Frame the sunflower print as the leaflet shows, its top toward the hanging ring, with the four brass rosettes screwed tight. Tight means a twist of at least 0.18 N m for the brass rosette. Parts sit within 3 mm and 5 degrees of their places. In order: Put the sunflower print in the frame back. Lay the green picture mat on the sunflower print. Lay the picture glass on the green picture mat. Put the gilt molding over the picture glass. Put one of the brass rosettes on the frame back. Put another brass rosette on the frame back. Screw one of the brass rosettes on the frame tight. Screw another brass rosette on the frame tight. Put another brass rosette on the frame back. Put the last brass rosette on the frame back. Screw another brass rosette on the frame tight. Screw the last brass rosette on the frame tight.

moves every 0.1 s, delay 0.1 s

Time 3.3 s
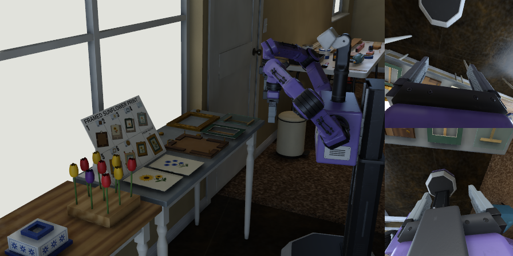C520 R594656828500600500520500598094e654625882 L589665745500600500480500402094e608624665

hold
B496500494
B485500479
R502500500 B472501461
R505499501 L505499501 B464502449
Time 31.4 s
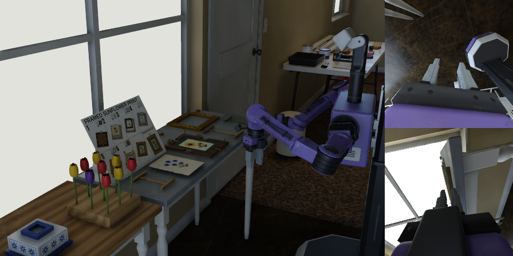C520 R595715879412515546513599493014e708672894 L566700698500600500578500562045e623669641

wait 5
R496501503
R492502505
R488502507500500501500
R486502508
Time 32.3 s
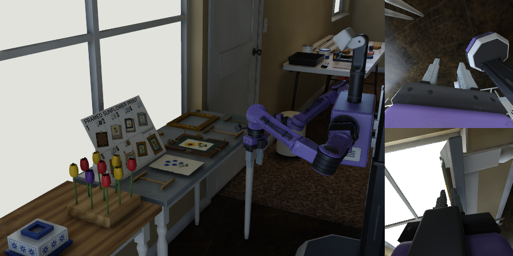C520 R592715881412515546513599493014e706671894 L566700698500600500578500562045e623669641

R486501508
R487501507
R489500506
R491500505
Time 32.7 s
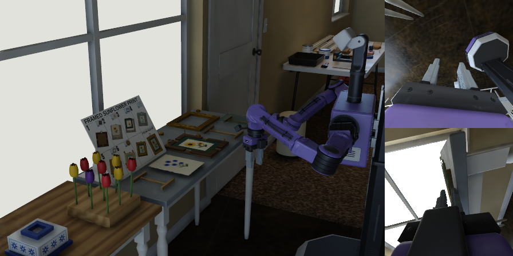C520 R588716883412514546512599493014e702671894 L566700698500600500578500562045e623669641

R494500504
hold
hold
R500501500
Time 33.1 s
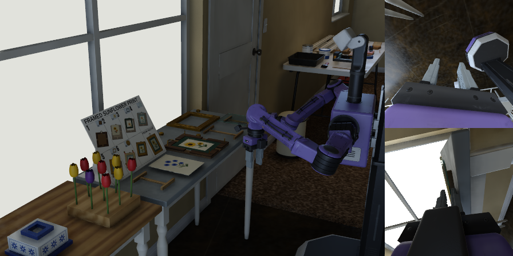C520 R585715884412514546512599493014e700670894 L566700698500600500578500562045e623669641

R500501500500500500486
hold
hold
hold
hold
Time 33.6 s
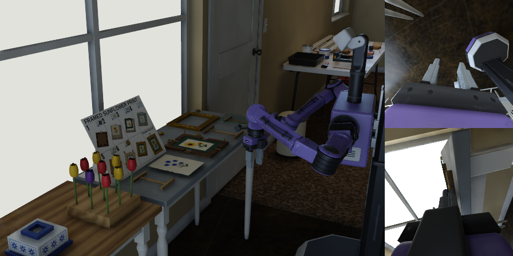C520 R585715884412513546512599493003e700671894 L566700698500600500578500562045e623669641

hold
R500499500
R500496500
R500490500
R501485499
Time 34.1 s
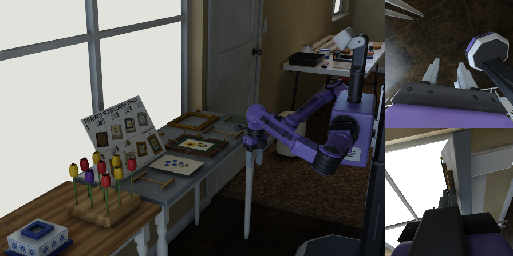C520 R585715884412514546512599494003e700670894 L566700698500600500578500562045e623669641

R501479497
R501475494
R497472486
R493473478501500501500
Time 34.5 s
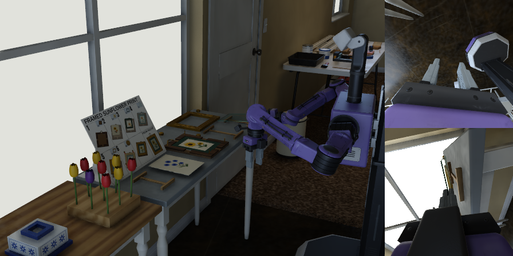C520 R586707883413515546513599492002e703669894 L566700698500600500578500562045e623669641

R485480467e470494501
R478487459
R472494452
R469497449
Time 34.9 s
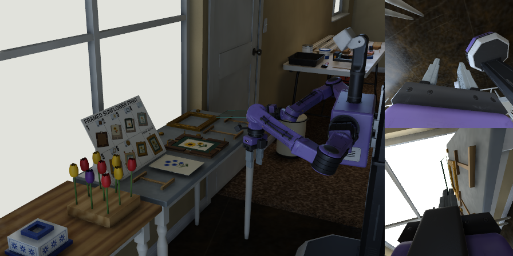C520 R580700871413515546513599493002e689665893 L566700698500600500578500562045e623669641

R468498446501498501500
R468498446
R468498446e439497473
R468498447e442499468
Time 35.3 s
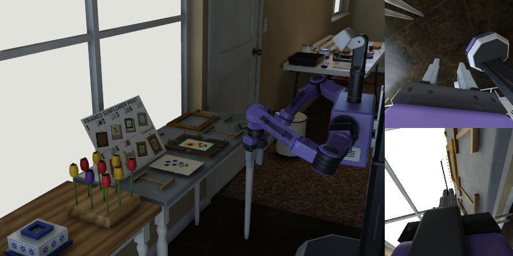C520 R569699851412515546513599493002e664662885 L566700698500600500578500562045e623669641

R468499447e446501464
R468499447e451500462
R468498446e455501459
R469498447e460503458
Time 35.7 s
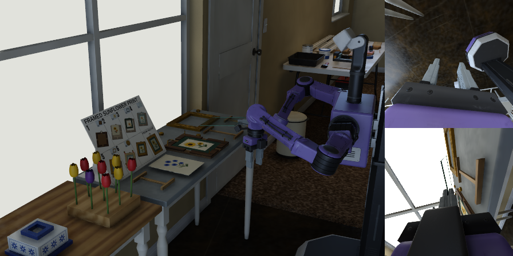C520 R557699831412515546513599493002e646662871 L566700698500600500578500562045e623669641

R469498447
R469498447500499501500
R468498447
R469498449
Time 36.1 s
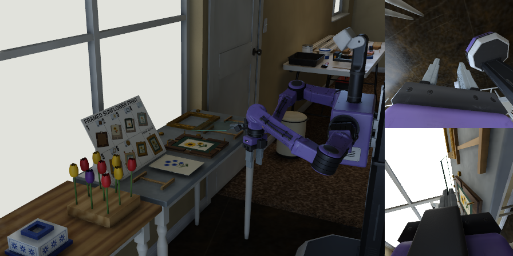C520 R547699814412515546513599493002e636664858 L566700698500600500578500562045e623669641

R469501454
R471503460500498500500e485516458
R472506468e490519463 Le500501499
R474508476499499499500
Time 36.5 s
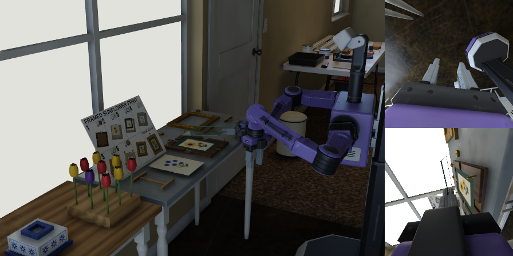C520 R536699796412515545513599493002e628668839 L566701698500600500578500562045e623669641

R478509484
R482509490500499499500
R487507494500499500500
R491505498
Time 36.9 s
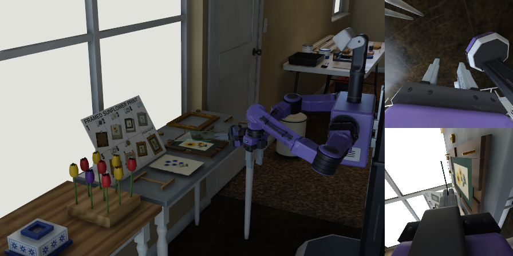C520 R528702788412517545515598492002e626673828 L566701698500600500578500562045e623669641

R496502500
hold
R500500500
hold
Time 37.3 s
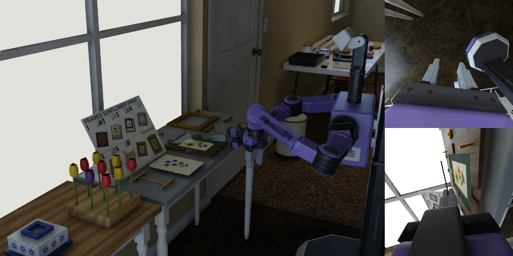C520 R526703787412518544516598492002e626675826 L566701698500600500578500562045e623669641

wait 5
R500499501
hold
hold
R501499500
hold
hold
R500501500
R500504500501501501500
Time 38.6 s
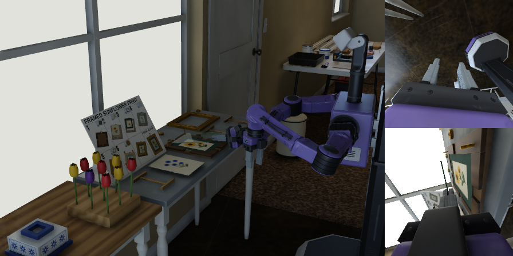C520 R526703788412518544516598492002e626675826 L566701698500600500578500562045e623669641

R499506500
R499507501
R499506501
R499505501
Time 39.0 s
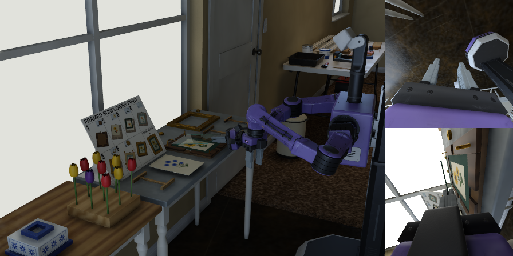C520 R525706788412517545516598492002e626676825 L566701698500600500578500562045e623669641

R499504501
R498503501500500500512
R499502501500500498500
R500501501499500497500
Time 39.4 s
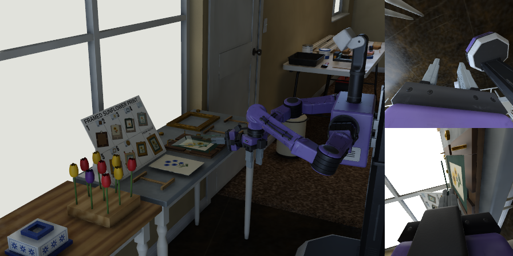C520 R525707788413518545516598492014e627677825 L566701698500600500578500562045e623669641

R501502500498500496500
R500503500496500495500
R500503500496500493500
R500504500496500492500
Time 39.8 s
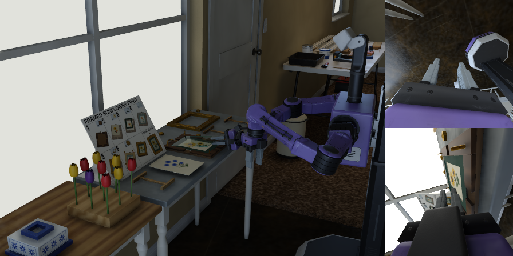C520 R525708788414526544523597488014e626677825 L566701698500600500578500562045e623669641

R501506500494500489500
R501509500493500486500
R501510500491500484500
R501510500491500484500
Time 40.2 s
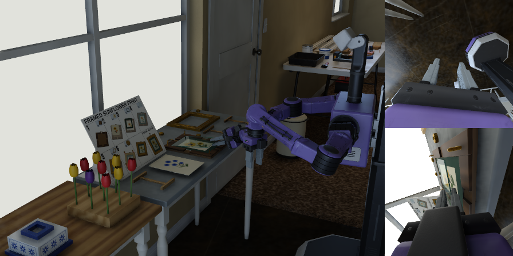C520 R525710788420543541538590481014e626676826 L566700698500600500578500562045e623669641

R502508499492500487500
R505506497494500490500
R508503496
R510501495499500497500
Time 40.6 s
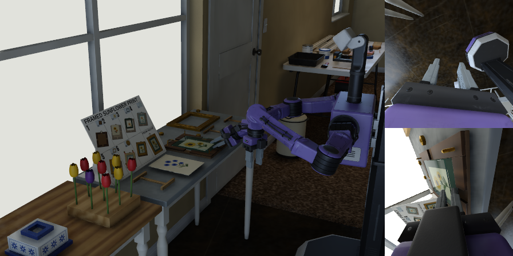C520 R526713788426556538550583474014e626676825 L566701698500600500578500562045e623669641

R509501496
R507500497
hold
R502500499
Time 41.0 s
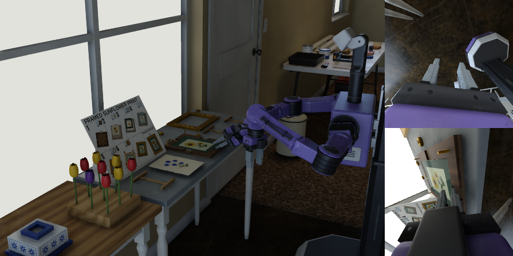C520 R529713786427557538551582474014e626675826 L566700698500600500578500562045e623669641

hold
hold
hold
R501498500
R502495500e501501503
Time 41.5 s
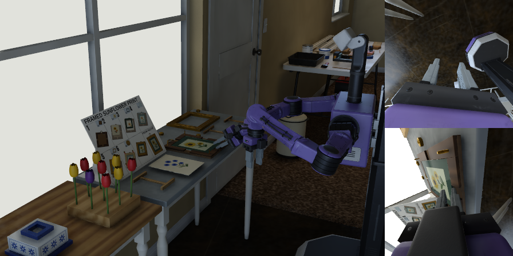C520 R529713786427557538551582474014e626675826 L566700698500600500578500562045e623669641

R505489500
R509486503499500499540
R516483511498500496540
R523485523496500493539
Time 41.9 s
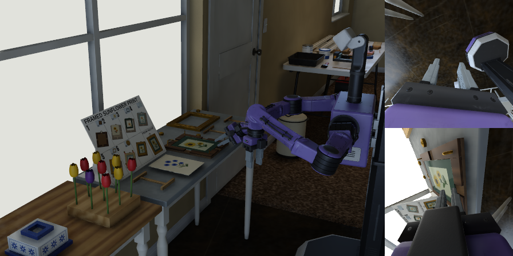C520 R531709786428558537552581474031e626674828 L566701698500600500578500562045e623669641

R531489536494501489500
R537493548492501486500
R542496555490501483500
R545497557490501482500e528498559
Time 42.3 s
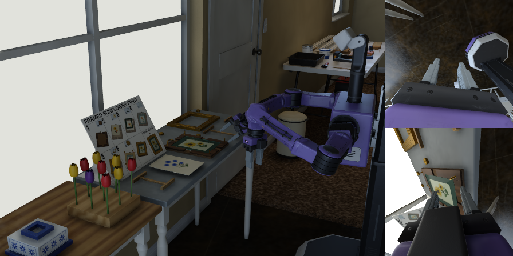C520 R544704802438572531564569467055e632668850 L566701698500600500578500562045e623669641

R547498557490501481500
R549500556490502481500
R550501556490502481500
R551502555490502481500
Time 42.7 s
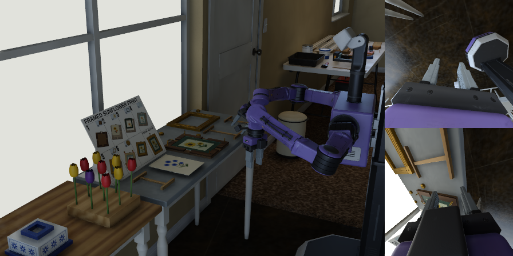C520 R559703821454586523576551459055e641668865 L566701698500600500578500562045e623669641

R552502555490501481500
R552503554490501481500e544502534
R553504553490501481500
R553505552490501482500
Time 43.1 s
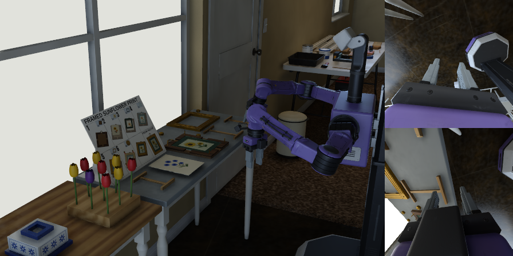C520 R577704841475596513584528454055e656667880 L566701698500600500578500562045e623669641

R549503548491501483500
R543503541492501485500
R532502530494501488500
R522502520496501492500
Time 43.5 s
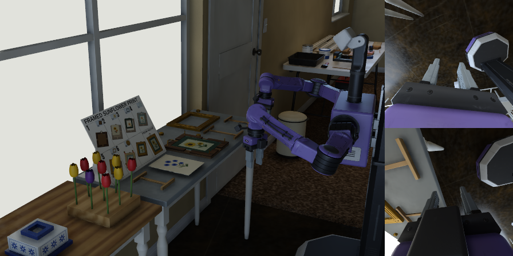C520 R595705859496600502587504451055e673666890 L566700698500600500578500562045e623669641

R511501511
R505501505499500498500
hold
hold
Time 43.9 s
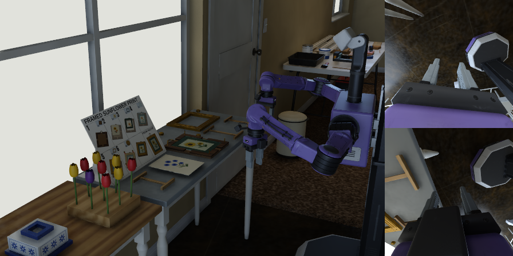C520 R598705862500600500587500451055e676666890 L566700698500600500578500562045e623669641

hold
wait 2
B506500501
B516500502
B529500504
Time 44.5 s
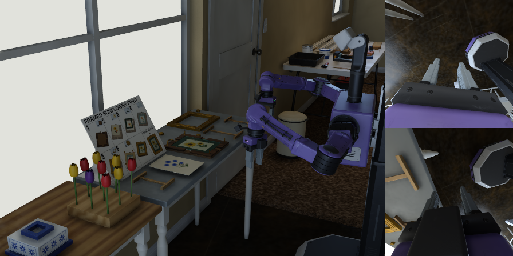C520 R598705862500600500587500451055e675666891 L565700699500600500578500562045e622669642

B540500507
B550501509
B558501509
B564501508
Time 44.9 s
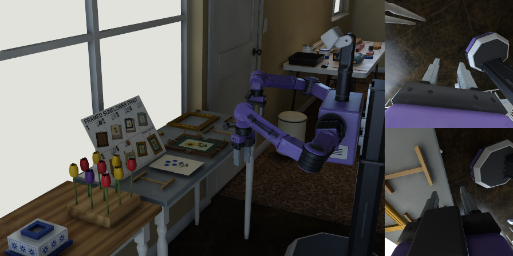C520 R583705867500600500587500451055e660666896 L551700703500600500578500563045e608669647

B567501507
B568501507
B567501506
B564501506
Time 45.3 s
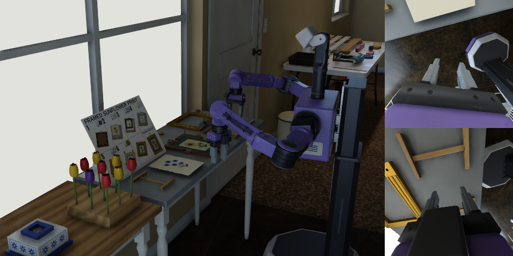C520 R551705876500600500588500453055e624666907 L523701711500600500576500564045e579669657

B559501505
B551501504
B541501502
B530501501
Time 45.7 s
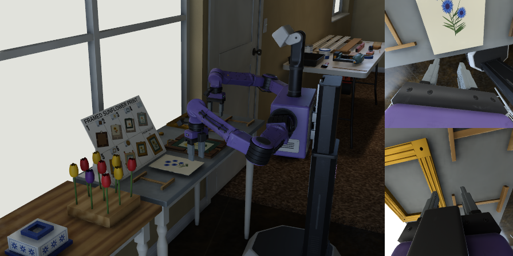C520 R529706881500600500589500455055e605666913 L504701716500600500575500566045e564669661

B519501499
hold
hold
hold
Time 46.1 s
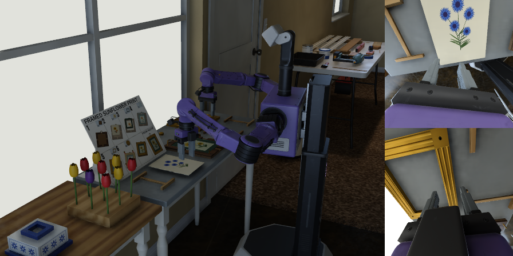C520 R520706883500600500589500455055e597666915 L496701718500600500575500566045e556669664

hold
hold
hold
hold
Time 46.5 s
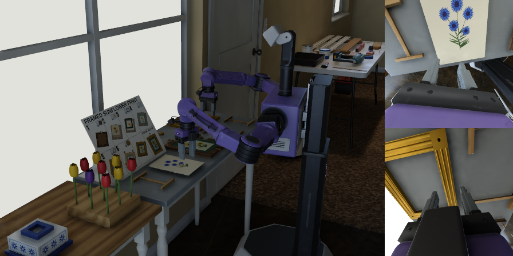C520 R521705883500600500589500455055e597666915 L496701719500600500575500566045e556669664

B500500500
Re501494500
Re503484500
Re504475499
